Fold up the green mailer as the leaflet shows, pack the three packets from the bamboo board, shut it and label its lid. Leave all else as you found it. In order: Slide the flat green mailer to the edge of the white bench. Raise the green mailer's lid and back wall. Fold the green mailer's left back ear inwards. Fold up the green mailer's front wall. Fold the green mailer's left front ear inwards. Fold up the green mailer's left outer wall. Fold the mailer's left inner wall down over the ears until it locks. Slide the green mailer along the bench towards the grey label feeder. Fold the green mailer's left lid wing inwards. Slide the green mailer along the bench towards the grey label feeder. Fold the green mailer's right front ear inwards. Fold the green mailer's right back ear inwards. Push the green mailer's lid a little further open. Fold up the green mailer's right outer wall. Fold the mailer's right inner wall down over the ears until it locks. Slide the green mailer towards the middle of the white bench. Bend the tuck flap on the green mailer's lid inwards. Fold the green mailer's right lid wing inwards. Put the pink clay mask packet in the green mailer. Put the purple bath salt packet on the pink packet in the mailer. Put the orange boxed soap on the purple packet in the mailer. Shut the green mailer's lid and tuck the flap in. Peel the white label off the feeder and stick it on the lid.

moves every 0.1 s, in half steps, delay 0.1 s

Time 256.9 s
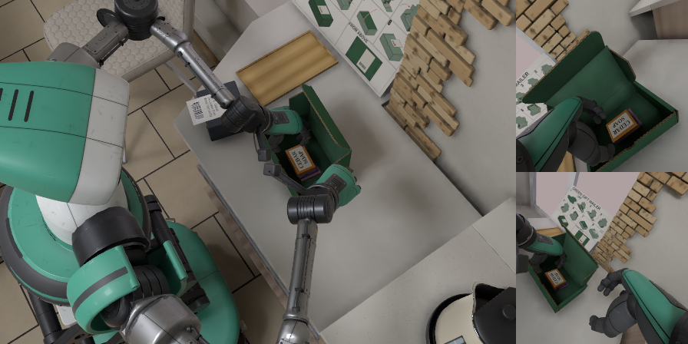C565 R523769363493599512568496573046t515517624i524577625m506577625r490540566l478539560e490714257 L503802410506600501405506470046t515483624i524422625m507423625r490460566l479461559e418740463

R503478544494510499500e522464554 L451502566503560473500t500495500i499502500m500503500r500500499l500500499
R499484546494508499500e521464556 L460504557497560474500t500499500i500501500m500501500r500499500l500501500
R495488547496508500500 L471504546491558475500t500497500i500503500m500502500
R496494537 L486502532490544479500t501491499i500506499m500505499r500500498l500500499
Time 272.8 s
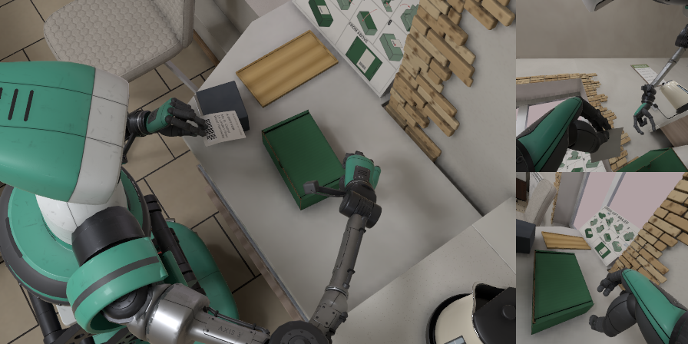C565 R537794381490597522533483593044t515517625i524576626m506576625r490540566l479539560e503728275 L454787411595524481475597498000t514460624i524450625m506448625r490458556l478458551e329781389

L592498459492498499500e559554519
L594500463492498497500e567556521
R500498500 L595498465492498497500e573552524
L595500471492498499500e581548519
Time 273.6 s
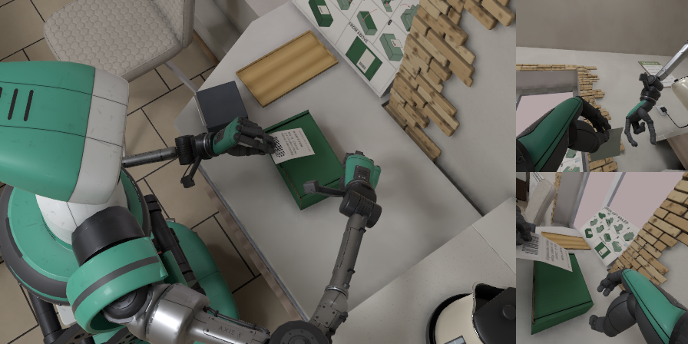C565 R537794381490597522533483593044t515517625i524576626m506576625r490540566l479539560e503727275 L495786398597516481481597487000t514460624i524450625m506448624r490457556l478458551e360801395

L577510505504500496500
L549508506
hold
hold
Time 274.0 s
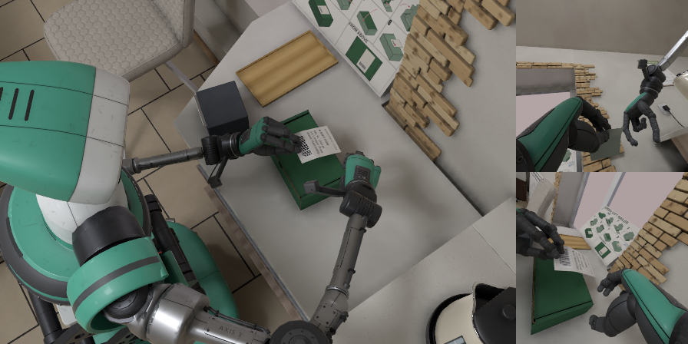C565 R537795381490597522533483593044t515517625i524576626m506576625r490540566l479539560e503728275 L508788399597514481484598488000t515460624i524450625m507448624r490457556l478458551e375805396

L498500500
hold
hold
L502502502
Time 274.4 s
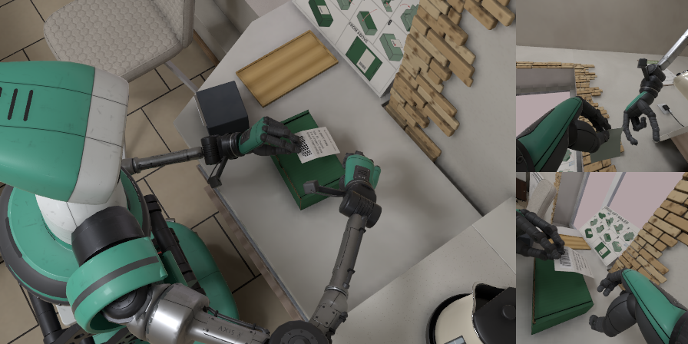C565 R537794381490597522533483593044t515517625i524576626m506576625r490540566l479539560e503728275 L507788399597514482484598488000t515460624i524450625m507448624r490457556l478458551e375805396

L500502502
Lt504485494m499508496
L500500500
L500500500
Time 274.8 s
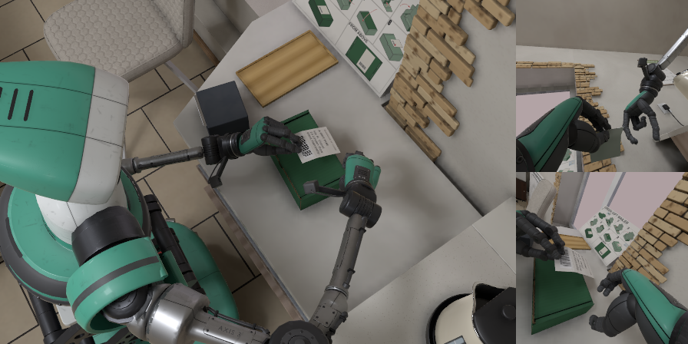C565 R537794381490597522533483593044t515517625i524576626m506576625r490540566l479539560e503728275 L508788400597514482484598488000t515459624i524450625m506448624r490457556l478458551e375805396

hold
R493502511496496500500 L500508502494500503500
R483506528486492502500 L502524504485498508500
R475508541478488503500 L503534506481498510500
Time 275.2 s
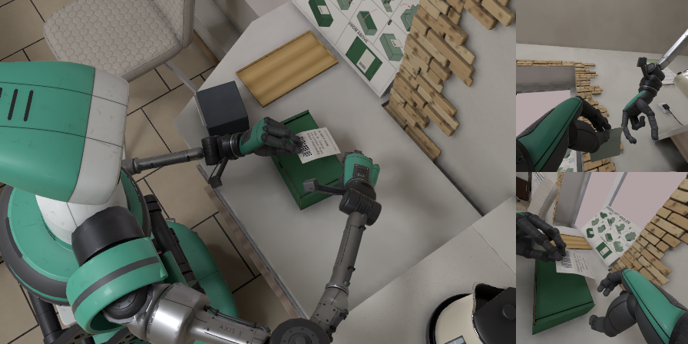C565 R536795382489597519531485594044t515517625i524576626m506576625r490540566l479539560e503727276 L508790400597515481482597485000t515459624i524450625m506448624r490457556l478458551e375805396

R473508545476486503500 L500536504485500512500
R473508545476486503500 L498534500491500513500
R473510545476486501500e511484575 L496530498495500511500
R473510545478486501500e507486580 L494528497495500511500
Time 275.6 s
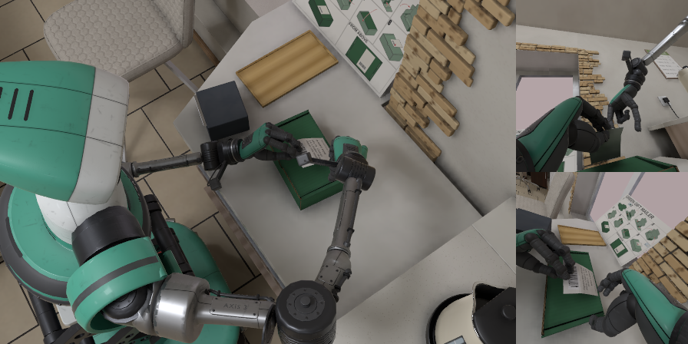C565 R530797392485599501521503598044t515517625i524576626m506576625r490540566l479539560e507725290 L508798400596521480474594476000t515459624i524450625m506448624r490457556l478458551e374805394

R473510545478486503500 L492526497495500511500
R478506535482490502500 L491522495495500511500
L491522495495500511500
R498516502 L494516497497500508500
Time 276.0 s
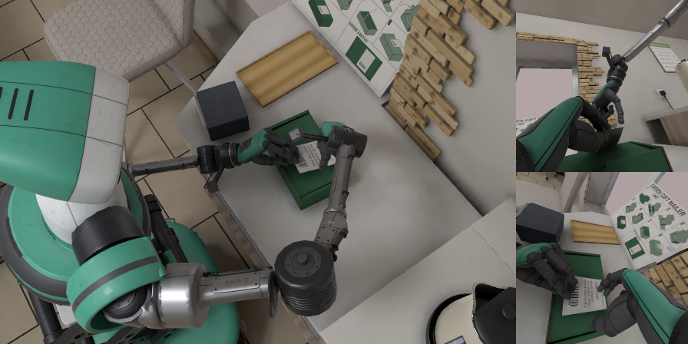C565 R525799399484598485512517598044t515517625i524576626m506576625r490540566l479539560e507723305 L506804399594528479467590472000t515459624i524450625m506448624r490457556l478458551e372804394

R500546498500500500500
R500560500
R500548502
R500528502e499506506 Lt502493498i499504499m499504498
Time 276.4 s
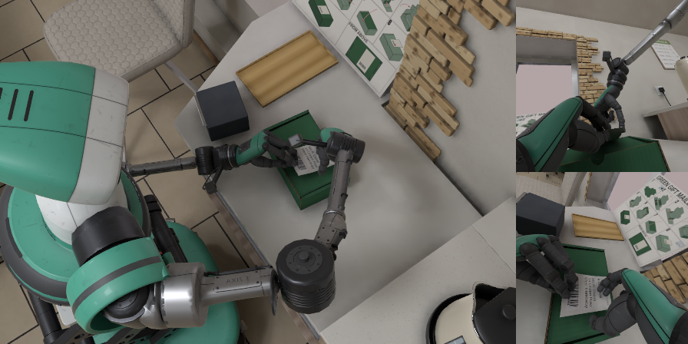C565 R525808399484598485512517598044t515517625i524576626m506575625r490540566l479539560e508728308 L506805399593530479464589471000t515460624i524450625m506448624r490457556l478458551e371804394

Rm500503501 Lt500499500i500499500m500501500
R499516494i500503500m500505502 Lt500501500m500499500
Ri500504500m500506502 Lt500501500i500498500m500498500
Rm500507503 Lt501502500i500498500m500497500
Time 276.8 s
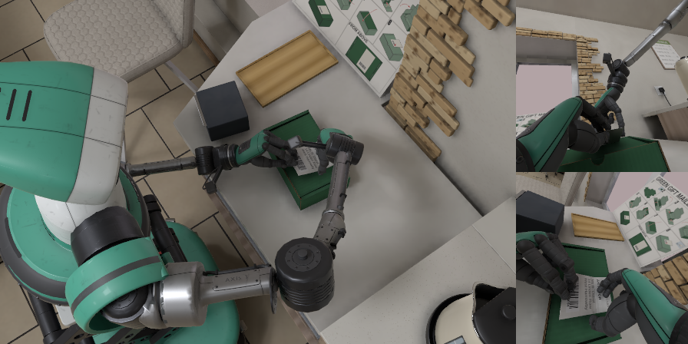C565 R525809400485598486512516598041t515517625i523574625m506572623r490540566l479539560e508728308 L505805399593530479465589472000t514461624i524449625m506447625r490457556l478458551e371804394

Ri500504501m501508503 Lt501503500i500497500m500497500
Ri501505501 Lt501509499i500488500m500492500r500502503l500501503
R500514496m501509504 Lt501510499i500490500m500492500r500503504
Rm500510504 Lt502509500m500494501r500502506l501502506
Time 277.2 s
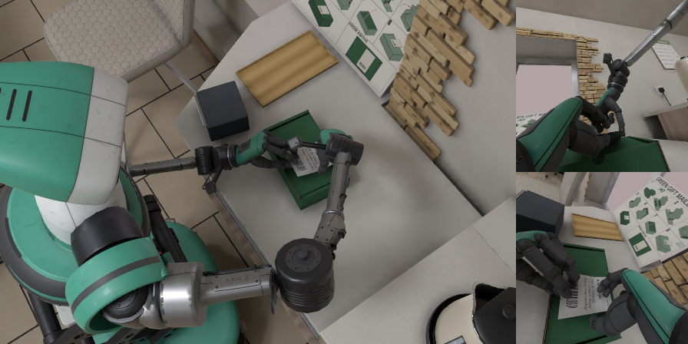C565 R525809400485598486513515598042t515517625i524575625m507573623r490540566l479539560e508728308 L505805399593530479465589472012t513468624i524441625m506441624r490458558l478459552e371804394

Ri500505501 Lt503505500l500501503
Ri500505501m500511504
Ri500505501m500512505 Lr500500502l500500502
Rm500513505 Lt504500501r500500502
Ri500505500 Lt504499501r500500502
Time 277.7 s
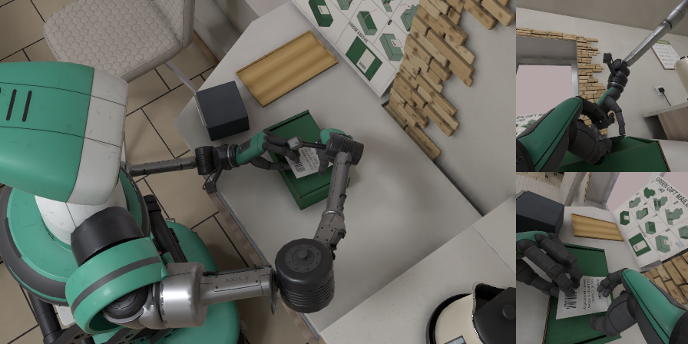C565 R525808400485598487513515598043t515517625i524576626m506573624r490540566l479539560e508728308 L505805399593530479465589472022t514475624i524437625m506437625r490460563l478460557e371804394

Rm500514504 Lt504498501r500500502l500500502
Rm500515504 L496498496
Ri500502500m500516504 L487494493t503498500
Ri500501500m500517504 L479492488l501501501
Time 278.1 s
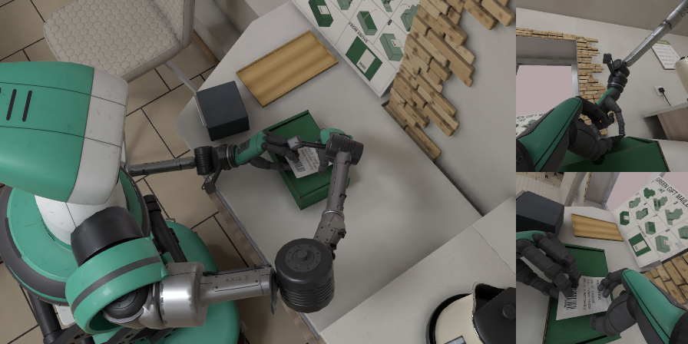C565 R525808400485598487513515598044t515517625i524579625m506572625r490540566l479539560e508728308 L505805399593530479465589472022t514474625i524437625m506437625r490460566l478460559e370804394

Rm499518504 L470490485
Ri500499500m499515503 L471492489t503497500
Ri500497500m499515503 L487496495t499498500
L502500500t498498500
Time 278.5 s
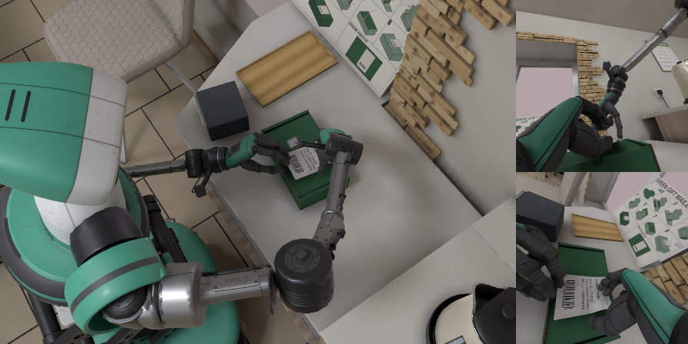C565 R525808400485598487513515598045t515517625i524579626m506576625r490540566l479539560e508728308 L499803396593530479465589472019t517471625i524437625m506437625r490460566l479461560e365803392

Lt498499500
Rm500515503
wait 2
Rm500516503
L504502504
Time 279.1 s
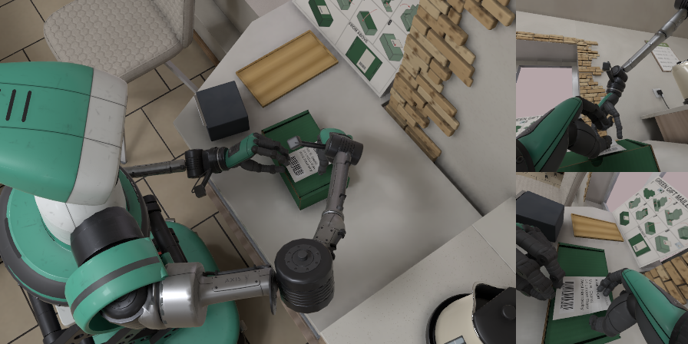C565 R525808400485598487513515598044t515517625i524577626m506576625r490540566l479539560e508728308 L499803396593530479465589472017t515470625i524437625m506437625r490460566l479461560e365803392

hold
hold
Rm500516504
R500514496 L498498500502500502500t500502500i500497500m500497500
R497500494 L477482495515500510500t500508500i500492500m500492500
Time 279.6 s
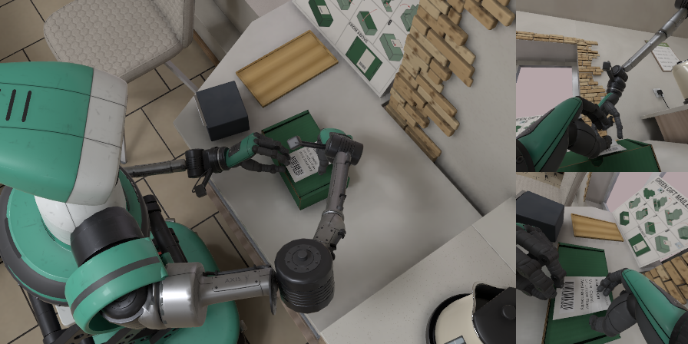C565 R525808400485598487513515598044t515517625i524577626m506576625r490540566l479539560e508728308 L499803396593530479465589472018t515470625i524437625m506437625r490460566l479461560e365803392

R491488493m500516504 L456466487528502519500t500513500i500487500m500487500
R473488489 L450460486539504524500t500517500i500484500m500484500
R460498482m501507501 L455462493543506525500t500514500i500486500m500486500
R470514485m501499500 L464460520533512526500m500492500
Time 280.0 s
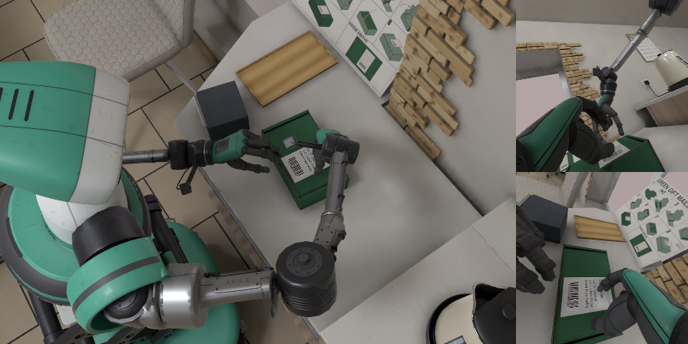C565 R521806398485598485512517598052t515517625i524577626m506591629r490540566l479539560e508726306 L491797394587547486451587493048t515485625i524421625m506421626r490460566l479461560e355800403

R487530493m501496500 L471458548521518528500
R496532496m500493500 L475466577511522525500
Rm500491499 L477472599505522524500
R495512489m500490499 L484476610500520520500
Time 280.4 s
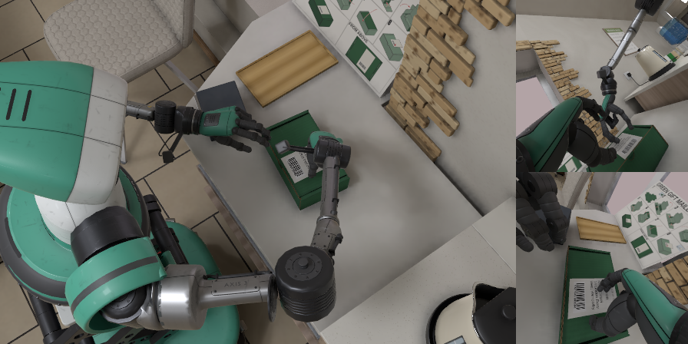C565 R519807398486598488513514598050t515517625i524577626m507587627r490540566l479539560e508725304 L483789406575564483437576512060t515490625i524416625m506416625r490460566l479461560e354783444

R490494487m500489499e500490500 L493480614500518516500
R478488482m499490500e497476492 L501486615500516514500
R462492480m500496500 L505490614499512512500
R468510486m500500499 L501494580501506508500
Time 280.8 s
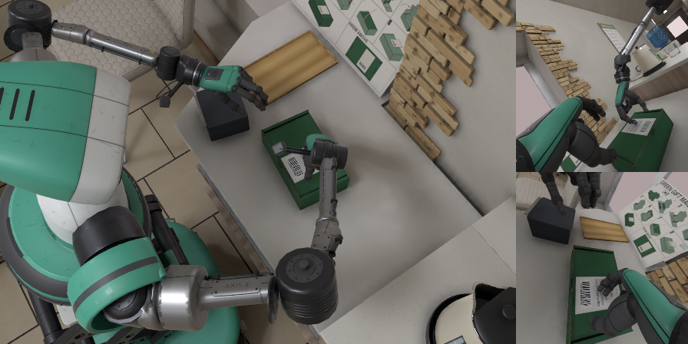C565 R515806395485598485513517598044t515517625i524577626m506575626r490540566l479539560e508723302 L482786429563573473430568521060t515491625i524416625m506416625r490460566l479461560e355751465

R485530494m500502500 L498500532
R496526498
hold
R497500494m500505502
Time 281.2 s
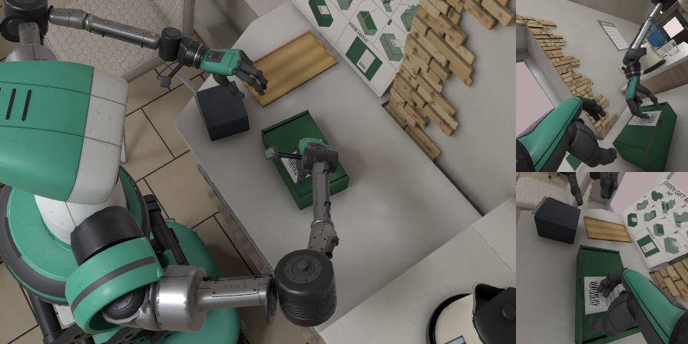C565 R512809394485598486513516598042t515517625i524575625m506573624r490540566l479539560e507723302 L482785436561574472429567522060t515491625i524416625m506416625r490460566l479461560e356743467

R493484493
R479482488m500504502 L502500500
R462490482m500501500e496478484
R468512484m500499500e498486496
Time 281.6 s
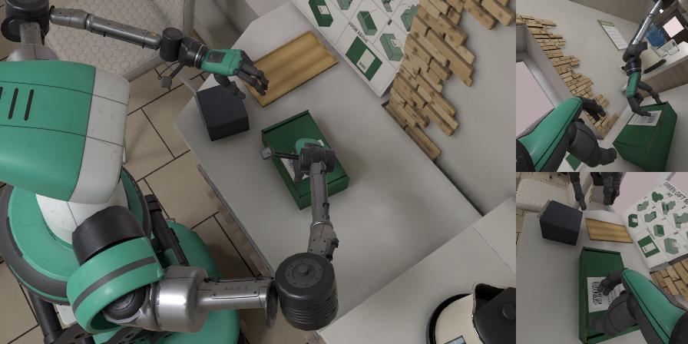C565 R509807392485598485513517598045t515517625i524576625m506578626r490540566l479539560e507721300 L482786436561574473429567522060t515491625i524416625m506416625r490460566l479461560e356743467

R485528492m500499499
R496526498
hold
Rm500502502
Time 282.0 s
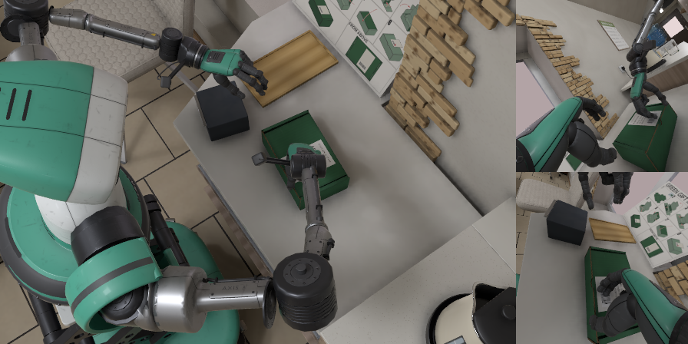C565 R506809391485598486513516598043t515517625i524576625m506574623r490540566l479539560e507720299 L482786436561574473429567522060t515491625i524416625m506416625r490460566l479461560e356743467

Rm500503503
hold
Rm500504503
Rm500505503
Ri500501500 L500498498
Rm500506504
hold
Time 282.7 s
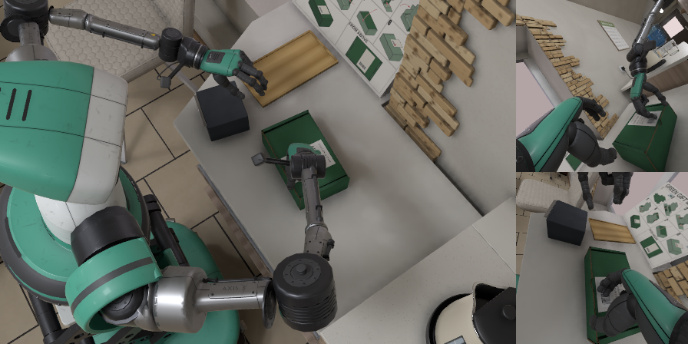C565 R506809391485598486513515598043t515517625i524576625m506574624r490540566l479539560e507720299 L482785436561574473429567522060t515491625i524416625m506416625r490460566l479461560e356743467

Rm500507504
hold
R499506494m501508504
R499482494m501509504
R503456490502504502500t500496500i500504500m501513502
R513432476514516498500t500492500i500508500m500511499
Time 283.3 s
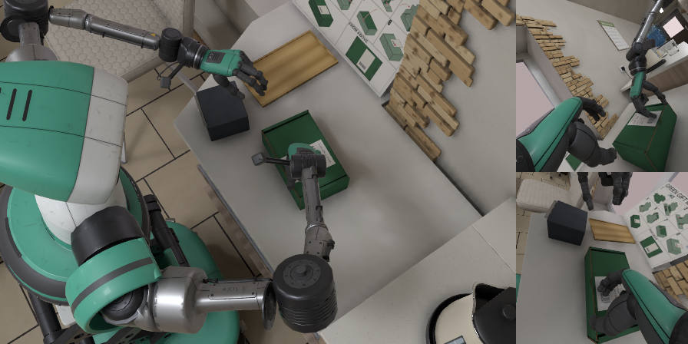C565 R506808391485598485513517598046t515517625i524577625m507579628r490540566l479539560e507719298 L482785436561574473429567522060t515491625i524416625m506416625r490460566l479461560e356743467

R525428455522526497500i500507500m499503498e481486402
R540440431526530497500m499498498e470506375
R552460413524528497500e459528368
R560476409520526500500m500498499e449544375
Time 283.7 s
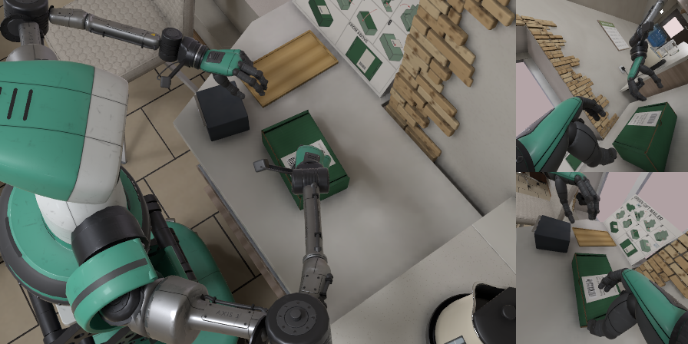C565 R511794382486599502529502596061t515510625i524584625m506586626r490540566l479539560e503717279 L482785436561574472429567522060t515491625i524416625m506416625r490460566l479461560e356743467

R551490422516520500500
R529496456
hold
hold
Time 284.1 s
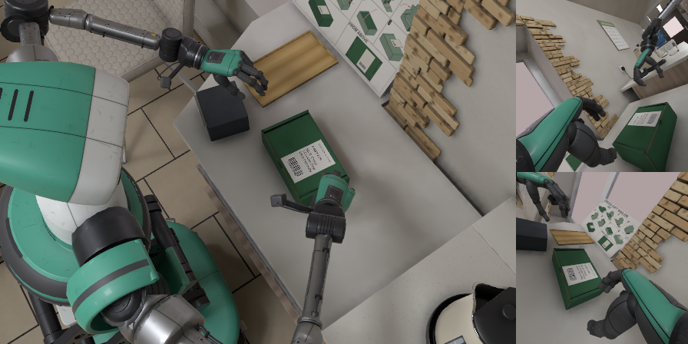C565 R521790367488598516542490590060t515509625i524584625m506584625r490540566l479539560e494724259 L482785436561574473429567523060t515491625i524416625m506416625r490460566l479461560e356743467

hold
hold
hold
hold
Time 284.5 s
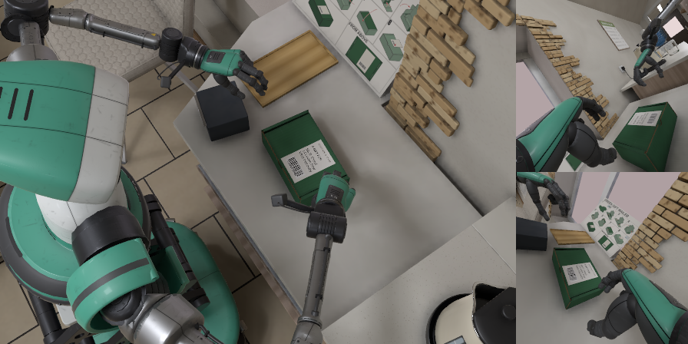C565 R521791367488598515542491590060t515509625i524584625m506584625r490540566l479539560e494724259 L482785436561574473429567522060t515491625i524416625m506416625r490460566l479461560e356743467

R500500500
hold
hold
hold
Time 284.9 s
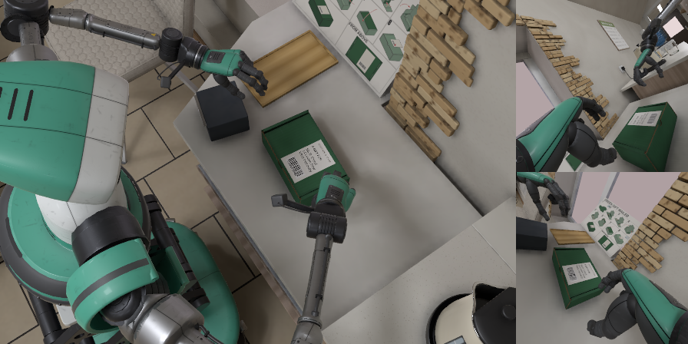C565 R522791367488598515542491590060t515509625i524584625m506584625r490540566l479539560e494724259 L482785436561574473429567522060t515491625i524416625m506416625r490460566l479461560e356743467

hold
hold
hold
hold
